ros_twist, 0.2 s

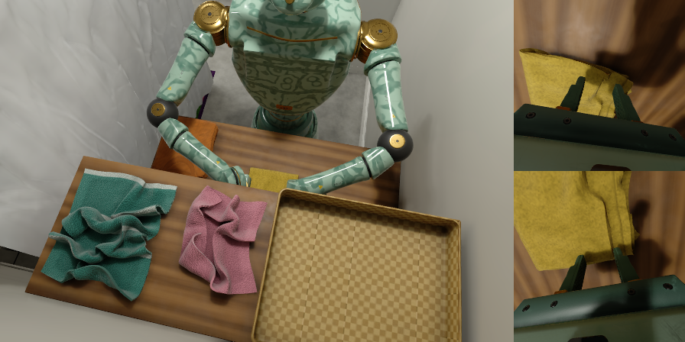R 509 -78 55, -3 15 -99, 100 1 -3, 46. L 512 72 57, -4 -8 -100, 100 0 -4, 47. Base. Camera 843 47 1202, -36 -9 -93, -17 99 -3

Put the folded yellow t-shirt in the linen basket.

right_twist: {linear: {x: 0.129, y: -0.010, z: 0.007}, angular: {x: -0.16, y: 0.19, z: 0.00}}
right_gripper: {position: 0.054}
left_twist: {linear: {x: 0.122, y: 0.007, z: 0.003}, angular: {x: 0.11, y: 0.12, z: -0.01}}
left_gripper: {position: 0.054}
cmd_vel: {linear: {x: 0.000, y: 0.000}, angular: {z: 0.00}}
